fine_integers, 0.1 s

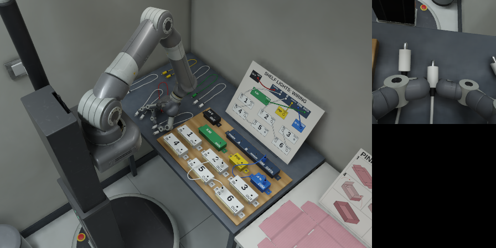R 369 158 829, -60 12 -79, 1 99 14, 6, tips 0 -17 158, 30 111 168, 0 12 160, -30 119 162. Base. Camera -218 -824 2187, 40 51 -76, 78 -62 0
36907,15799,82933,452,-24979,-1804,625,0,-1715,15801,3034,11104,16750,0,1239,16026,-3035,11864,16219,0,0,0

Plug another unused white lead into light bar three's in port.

36880,15767,83221,440,-24950,-1745,0,0,-816,15295,3034,10799,16948,0,-210,15226,-3034,11377,16579,-19,0,-5
